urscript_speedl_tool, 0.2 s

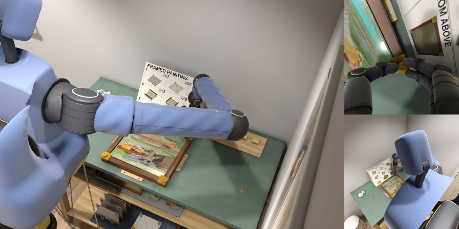R 175 1523 1414, 0 100 -1, 78 1 62, 11, tips 0 -18 157, 15 11 159, -15 20 162. Base. Camera 1571, 3 70 72, 100 -5 0

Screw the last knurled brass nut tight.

speedl(in_tool([-0.001, 0.002, 0.002, 0.00, 0.00, 0.03]), a=5)
rq_move(255)
set_thumb([0.000, -0.014, 0.010])
set_index([0.000, 0.013, 0.012])
set_middle([0.000, 0.017, 0.014])
set_base([0.000, 0.000, 0.00])
